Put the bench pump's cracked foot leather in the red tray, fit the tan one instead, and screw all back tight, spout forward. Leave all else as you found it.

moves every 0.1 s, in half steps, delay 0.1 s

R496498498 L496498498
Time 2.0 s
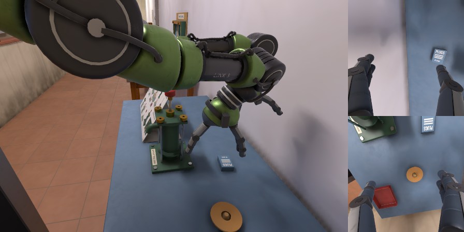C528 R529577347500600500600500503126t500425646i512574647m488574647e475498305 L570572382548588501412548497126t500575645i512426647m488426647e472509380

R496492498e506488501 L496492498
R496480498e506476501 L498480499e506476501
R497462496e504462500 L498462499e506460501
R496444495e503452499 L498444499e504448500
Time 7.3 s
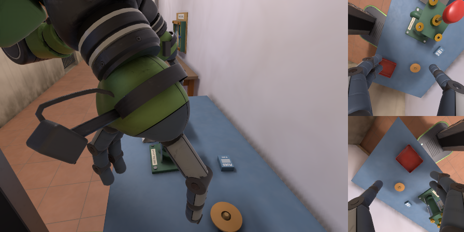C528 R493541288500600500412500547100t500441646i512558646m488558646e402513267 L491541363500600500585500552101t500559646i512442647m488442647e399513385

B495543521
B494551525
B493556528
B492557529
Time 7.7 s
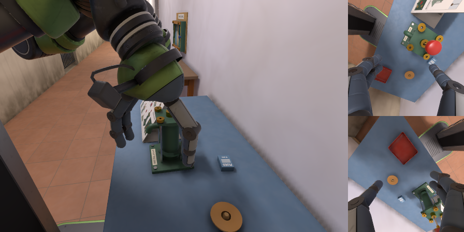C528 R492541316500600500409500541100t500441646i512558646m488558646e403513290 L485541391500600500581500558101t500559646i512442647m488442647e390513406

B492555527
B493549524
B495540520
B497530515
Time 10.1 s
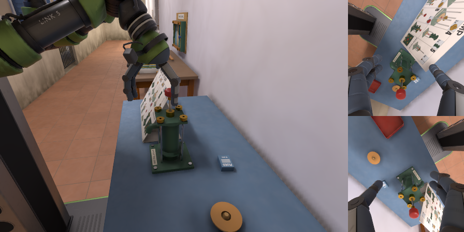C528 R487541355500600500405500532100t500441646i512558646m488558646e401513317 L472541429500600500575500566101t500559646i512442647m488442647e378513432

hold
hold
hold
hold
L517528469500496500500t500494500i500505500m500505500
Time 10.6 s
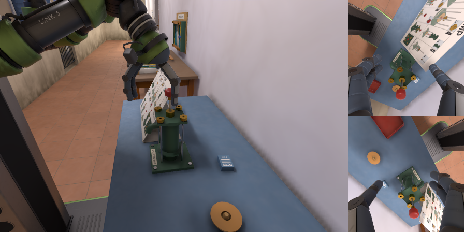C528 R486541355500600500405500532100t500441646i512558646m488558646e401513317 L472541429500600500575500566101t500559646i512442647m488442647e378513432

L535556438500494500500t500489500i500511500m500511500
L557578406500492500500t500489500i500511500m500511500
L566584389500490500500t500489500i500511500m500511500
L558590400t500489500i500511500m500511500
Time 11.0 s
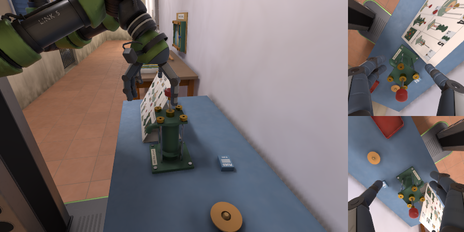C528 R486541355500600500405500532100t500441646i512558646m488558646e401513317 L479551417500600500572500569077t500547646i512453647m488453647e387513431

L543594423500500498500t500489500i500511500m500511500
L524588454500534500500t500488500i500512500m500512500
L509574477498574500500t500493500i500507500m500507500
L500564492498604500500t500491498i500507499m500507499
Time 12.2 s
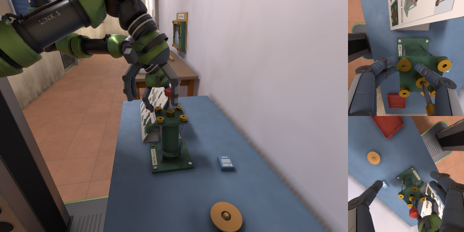C528 R486541355500600500405500532100t500441646i512558646m488558646e401513317 L485573406500600500599500510042t500530646i512471647m488472647e386513431

hold
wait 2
Lt500491500i500510500m500509500
Lt500488500i500513500m500513500
Lt500488500i500513500m500513500
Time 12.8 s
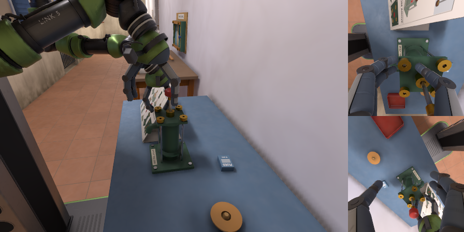C528 R486541355500600500405500532100t500441646i512558646m488558646e401513317 L485573406500600500599500510033t500526646i512476647m488476647e386513431

Lt500496498i500504498m500504498
Lt500488494i500511495m500510495
Lt500477488i500520491m500519491
Lt500471484i500525489m500523489
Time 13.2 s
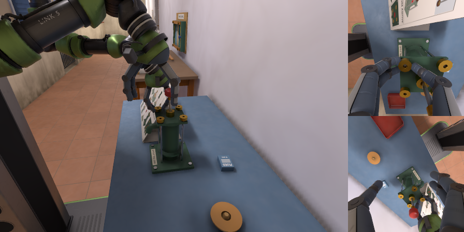C528 R486541355500600500405500532100t500441646i512558646m488558646e401513317 L485574406500600500599500510019t500518644i512481646m488482646e386513431

Lt500478489i500520491m500518492
L498496502500478500500t500482492i500518493m500515494
L496496501500438500500t500480490i500520491m500518493
L495496503500400500500t500476488i500523490m500520491
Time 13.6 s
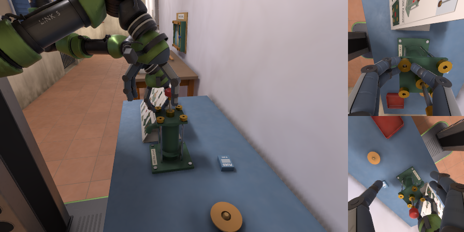C528 R486541355500600500405500532100t500441646i512558646m488558646e401513317 L485574407500600500598500521019t500518643i512481646m488483645e387513431

L495496503500376498500t500472485i500524489m500522490
L496496501500366498500i500523490
L496494499502362498500i500520491m500523490
L496494499502360498500
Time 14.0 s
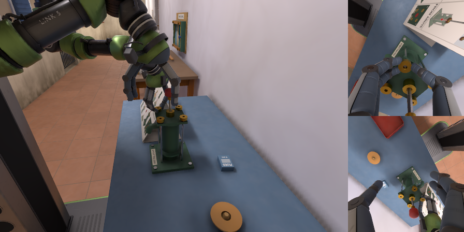C528 R487541355500600500405500532100t500441646i512558646m488558646e401513317 L485574407499600499569501572018t500518643i512484645m488483645e392513428

L496494499502360498500
L498494500502384500500
L498494500502426500500
hold
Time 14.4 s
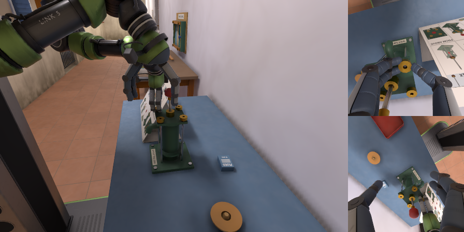C528 R487541355500600500405500532100t500441646i512558646m488558646e401513317 L485574407500600499501501600018t500518643i512483646m488483645e405511423

L498496500502486500500
hold
hold
hold
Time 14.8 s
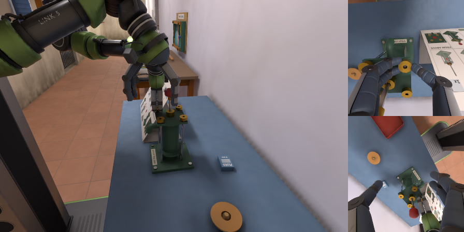C528 R486541355500600500405500532100t500441646i512558646m488558646e400513317 L484574407500600500495500600018t500518643i512483646m488483645e406511423

L498492500t500485494i500511496m500512496
L498488498t500501500i500501500m500501500
L498472498t500501500i500499500m500499500
L497460495500506500500t500502500i500498500m500498500
L486466481500534500500t500503500i500497500m500496500
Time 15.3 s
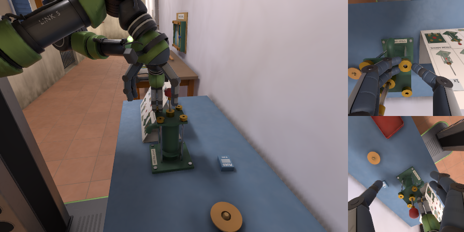C528 R487541355500600500405500532100t500441646i512558646m488558646e401513317 L485572407500600500495500600022t500520644i512482646m488481646e406511423

L473482464500564500500t500511501i500488500m500488500
L464492448500590500500t500520501i500480500m500480500
L459498440500602500500t500519501i500480500m500480500
L458498438500606500500
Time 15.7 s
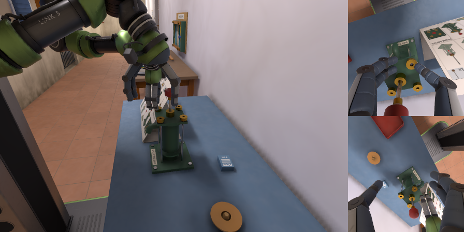C528 R486541355500600500405500532100t500441646i512558646m488558646e401513317 L482568402500600500523500597043t500530645i512471646m488471646e401512424

L459502442500602500500t500506500i500493500
L470514459500574500500t500503500
L486528479
L513528505
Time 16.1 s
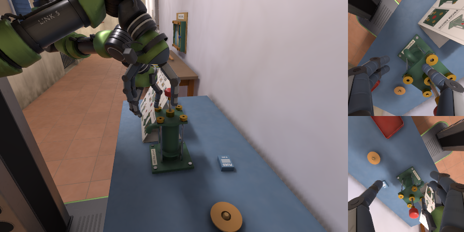C528 R486541355500600500405500532100t500441646i512558646m488558646e401513317 L475569392500600501573500569069t500543645i512458646m488458646e391513428

L534522525
L535512540
L521508547
L500504547
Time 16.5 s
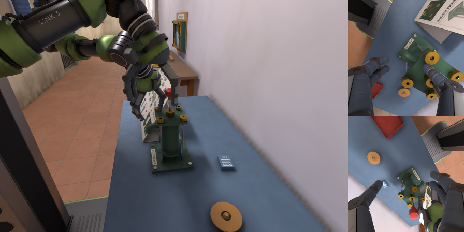C528 R487541355500600500405500532100t500441646i512558646m488558646e401513317 L479573395500600500575500566069t500544645i512458646m488457646e392513427

L484502546
L468502538t500501500
L456502526t500498501
L451500508t500495501
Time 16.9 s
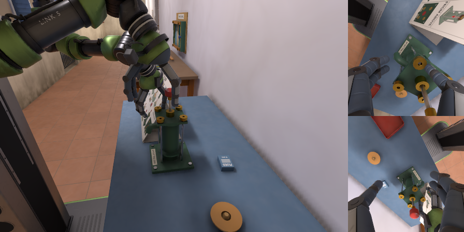C528 R487541355500600500405500532100t500441646i512558646m488558646e401513317 L480573401500600500576500565074t500549645i512458646m488457646e389513429

L451498490500500500500t500492501
L454494466t500490500
L462490445t500488500
L496490432t500486500
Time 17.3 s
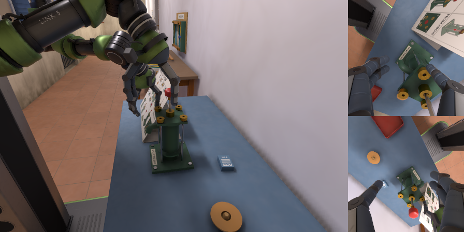C528 R486541356500600500405500532100t500441646i512558646m488558646e401513317 L471573402500600501575500566075t500549645i512458646m488457646e384513433

L532492435t500490500
L553500470t500499500
L558504508t500504500
L544506536t500505500
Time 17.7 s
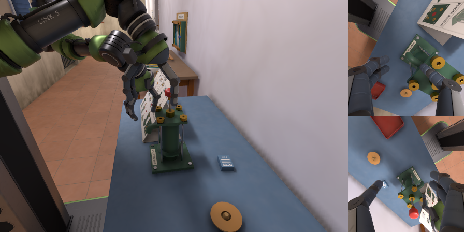C528 R486541355500600500405500532100t500441646i512558646m488558646e401513317 L475572393500600500576500565064t500539646i512458646m488457646e389513429

L523504546
L501502545t500502500
L483502543t500503500
L468502538t500502500
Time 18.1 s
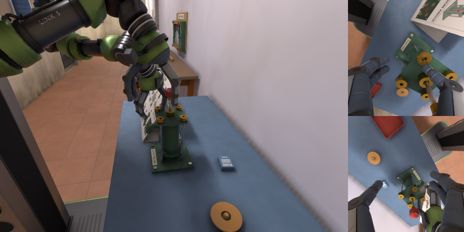C528 R487541355500600500405500532100t500441646i512558646m488558646e401513317 L481573398500600500576500565069t500543646i512458646m488457646e392513428

L456502526t500498500
L451500508t500495500
L451498490t500493500
L452494465t500490500
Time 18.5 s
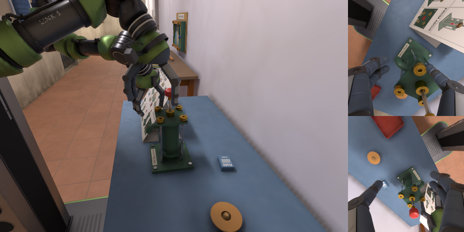C528 R487541355500600500405500532100t500441646i512558646m488558646e401513317 L476573403500600500576500565077t500551645i512458646m488457646e386513431

L461490445t500488500
L494490431t500486500
L532492435t500491500
L553500470t500499500
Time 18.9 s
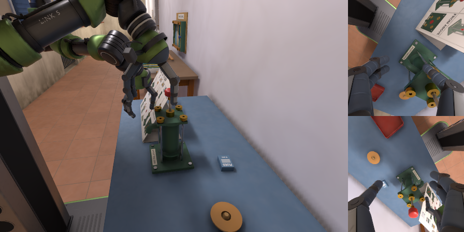C528 R486541356500600500405500532100t500441646i512558646m488558646e401513317 L471572397501600500575500566068t500542645i512458646m488457646e385513432

L558504506t500504500
L544506536
L523504546
L500502547
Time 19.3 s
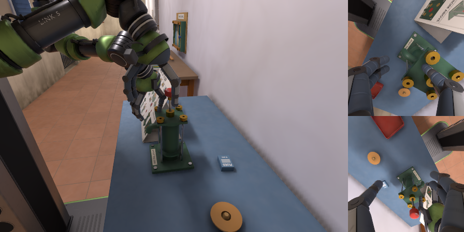C528 R487541355500600500405500532100t500441646i512558646m488558646e401513317 L479573395500600500576500565068t500542645i512458646m488457646e392513428

L485502544t500503500
L468502538
L460502526
L464502515t500495501
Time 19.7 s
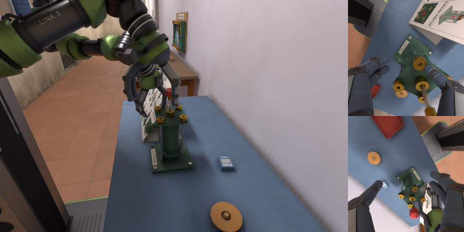C528 R487541355500600500405500532100t500441646i512558646m488558646e401513317 L480573401500600500576500565074t500549645i512458646m488457646e389513429

Lt500493501
Lt500492501
Lt500491500
Lt500491500
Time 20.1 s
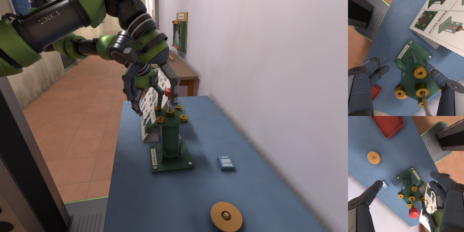C528 R486541356500600500405500532100t500441646i512558646m488558646e401513317 L476573404500600500576500565074t500549646i512458646m488457646e386513431

Lt500490500
L493498494
L482498488t500490500
L468496479t500490500
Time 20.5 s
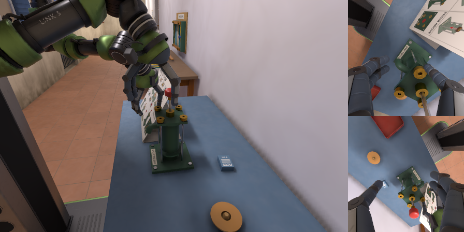C528 R487541356500600500405500532100t500441646i512558646m488558646e401513317 L476573404500600500575500566073t500547646i512458646m488457646e386513431

L460494459t500489500
L464490439
L498490432
L530494443t500502500
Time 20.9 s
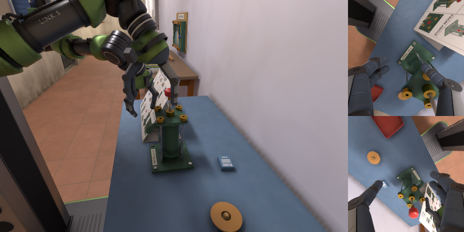C528 R486541356500600500405500532100t500441646i512558646m488558646e401513317 L471572398500600500575500566063t500537646i512458646m488457646e385513432

L552500474t500506500
L558504508t500507500
L544506534
L523504546
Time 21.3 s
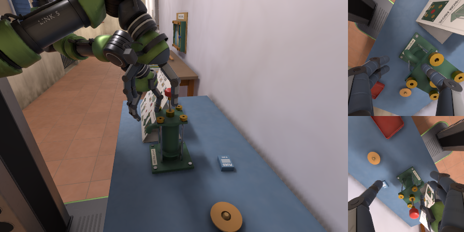C528 R487541355500600500405500532100t500441646i512558646m488558646e401513317 L477572394500600500576500565068t500542646i512458646m488457646e391513428

L500502547
L485502544
L468502536
L458502524
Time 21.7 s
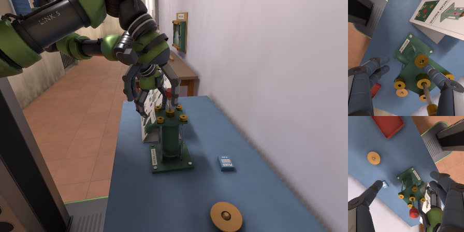C528 R487541355500600500405500532100t500441646i512558646m488558646e401513317 L481573400500600500576500565073t500547646i512458646m488457646e390513429

L451500508t500495500
L449498491t500493500
L452494465t500490500
L461490445t500488500
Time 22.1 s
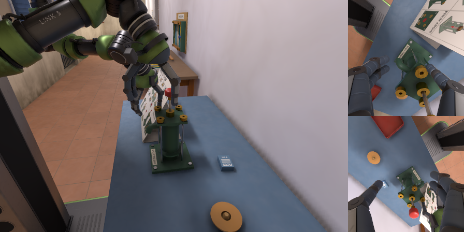C528 R486541356500600500405500532100t500441646i512558646m488558646e401513317 L475573403500600500576500565078t500552645i512458646m488457646e385513432

L494490431t500486500
L532492435
L553500470t500499500
L560504506t500504500
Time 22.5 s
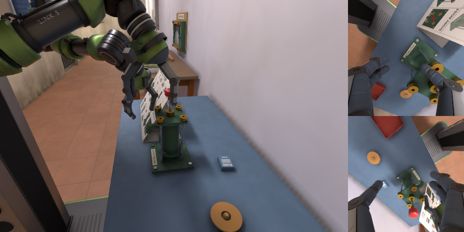C528 R486541355500600500405500532100t500441646i512558646m488558646e401513317 L473572394500600500576499565065t500539645i512458646m488457646e389513429

L544506536t500505500
L523504546
L500502547
L483502543t500502500
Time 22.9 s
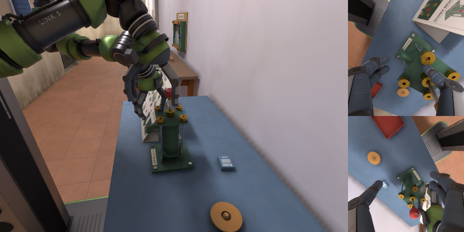C528 R487541355500600500405500532100t500441646i512558646m488558646e401513317 L481573397500600500576500565068t500542645i512458646m488457646e392513428

L468502536t500501500
L458502524t500498500
L454500507t500495500
L451498490t500493500
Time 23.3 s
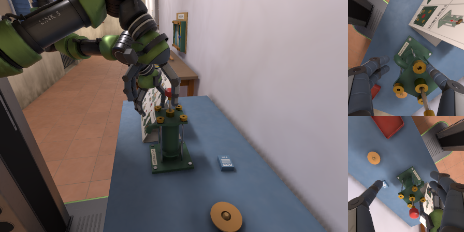C528 R487541355500600500405500532100t500441646i512558646m488558646e401513317 L478573403500600500576500565076t500550645i512458646m488457646e388513430

L452494465t500490501
L459490444t500487501
L494490431t500486501
L532492435t500490500
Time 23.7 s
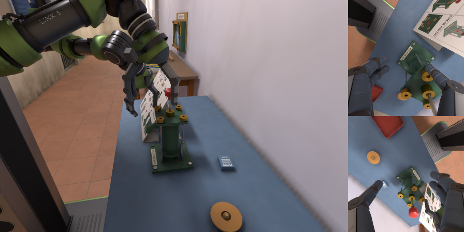C528 R486541356500600500405500532100t500441646i512558646m488558646e401513317 L471573401500600500575500566073t500547646i512458646m488457646e384513433

L553500470t500499500
L558504506t500504500
L544506534t500505500
L523504546
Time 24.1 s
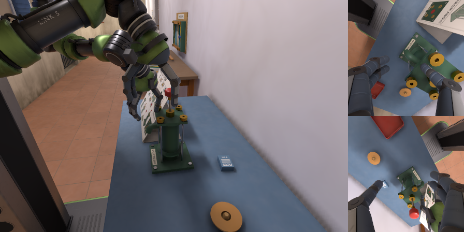C528 R487541355500600500405500532100t500441646i512558646m488558646e401513317 L477572393500600500576500565066t500540646i512458646m488457646e391513428

L500502547
L485502544
L468502536t500501499
L458502526
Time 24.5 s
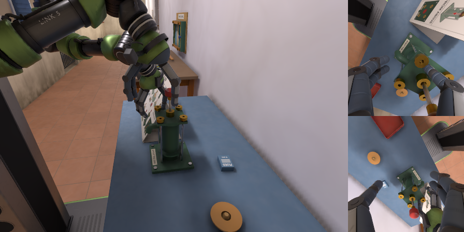C528 R487541355500600500405500532100t500441646i512558646m488558646e401513317 L480573401500600500576500565073t500547646i512458646m488457646e389513429

L454500517t500495500
L460498514t500493500
L485498521t500491500
L516498530t500492500
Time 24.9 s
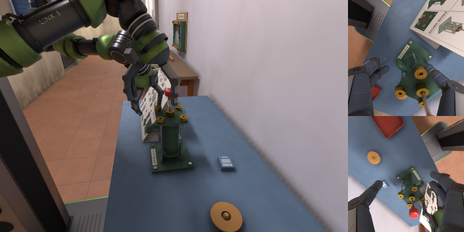C528 R486541356500600500405500532100t500441646i512558646m488558646e400513317 L475573404500600500576500565074t500549645i512458646m488457646e385513432

L551498521t500498500
L570500507t500501500
L560500498
Lt500502500
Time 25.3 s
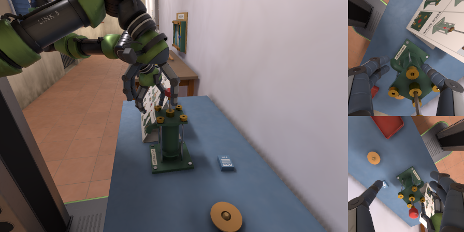C528 R486541355500600500405500532100t500441646i512558646m488558646e401513317 L481573407500600500576500565068t500542645i512458646m488457646e388513430

hold
hold
hold
hold
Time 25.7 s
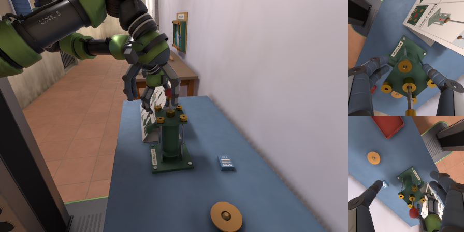C528 R487541355500600500405500532100t500441646i512558646m488558646e401513317 L485573407500600500576500565070t500544645i512458646m488457646e392513428

hold
hold
L500500500
L500500500
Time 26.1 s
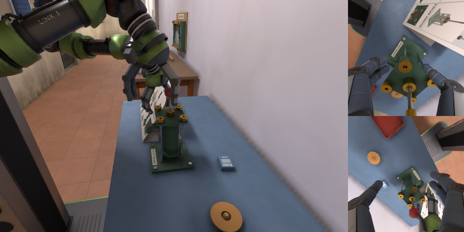C528 R486541355500600500405500532100t500441646i512558646m488558646e401513317 L485573407500600500576500565070t500544645i512458646m488457646e392513428

hold
L500498502
hold
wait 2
L498500498500534500500t500495500i500504500m500505500
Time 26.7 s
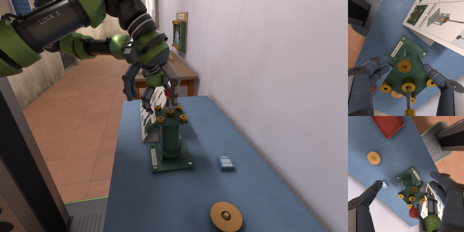C528 R486541355500600500405500532100t500441646i512558646m488558646e401513317 L485573407500600500576500565070t500544645i512458646m488457646e392513428

L498500498500568500500t500487500i500512500m500512500
L498500498500594500500i500512500m500512500
L498498500500598500500t500497500i500502500m500502500
L500496500500572498500t500486497i500511498m500511498
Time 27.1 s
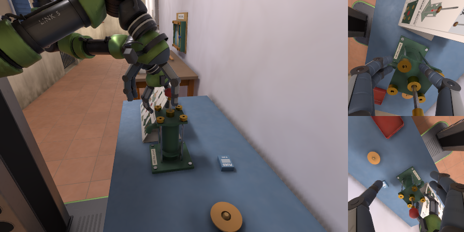C528 R487541355500600500405500532100t500441646i512558646m488558646e401513317 L485573407499600500591501541051t500534645i512466646m488466646e389513430

L500498502500542498500t500498500i500502500m500502500
Lt500486497i500512498m500512498
Lt500503501i500500501m500500501
hold
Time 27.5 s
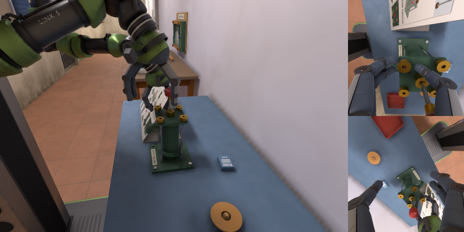C528 R486541355500600500405500532100t500441646i512558646m488558646e401513317 L486573407500600501599500511036t500526644i512473646m488473645e386513431

L498498500t500506502i500496501
Lt500497501i500503501m500503501
Lt500489500i500511500m500511500
Lt500489500i500512500m500512500
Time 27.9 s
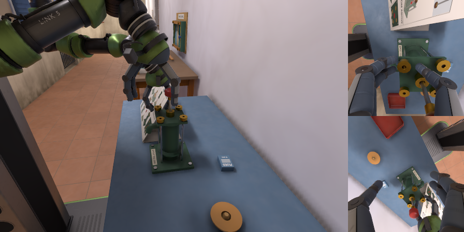C528 R486541355500600500405500532100t500441646i512558646m488558646e401513317 L486573407500600501599500510035t500526645i512474647m488474647e386513431

Lt500497499i500503499m500503499
Lt500490495i500509496m500509496
Lt500478489i500518492m500518492
L500498500498492498500t500471484i500524489m500525489
